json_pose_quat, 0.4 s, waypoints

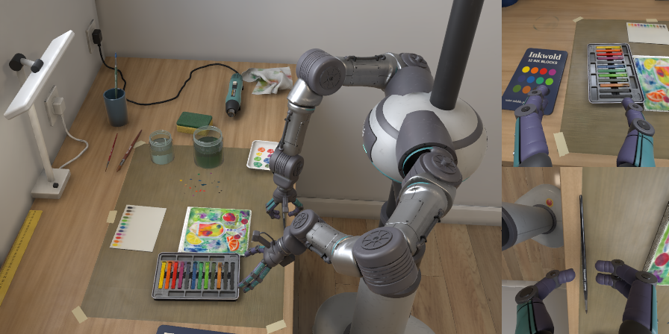R 289 -6 778, 0 0 -100, 99 13 -1, 19, tips 0 -16 84, 8 15 85, -8 15 85. L 362 245 872, 72 4 -69, -1 -100 -7, 82, tips 0 47 96, 8 -46 97, -8 -47 97. Camera 302 1036 1831, 5 -76 -65, -100 -7 0
{"right": {"position": [0.289, -0.006, 0.778], "rotation": [0.001, -0.659, -0.752, 0.002], "gripper": 0.019, "thumb": [0.000, -0.016, 0.084], "index": [0.008, 0.015, 0.085], "middle": [-0.008, 0.015, 0.085]}, "left": {"position": [0.362, 0.245, 0.872], "rotation": [0.031, -0.920, 0.017, -0.391], "gripper": 0.082, "thumb": [0.000, 0.047, 0.096], "index": [0.008, -0.046, 0.097], "middle": [-0.008, -0.047, 0.097]}}

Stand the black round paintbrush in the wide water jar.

{"right": {"position": [0.287, -0.002, 0.766], "rotation": [-0.003, -0.680, -0.734, 0.000], "thumb": [0.000, -0.016, 0.083]}, "left": {"rotation": [0.030, -0.919, 0.018, -0.392], "gripper": 0.083}}
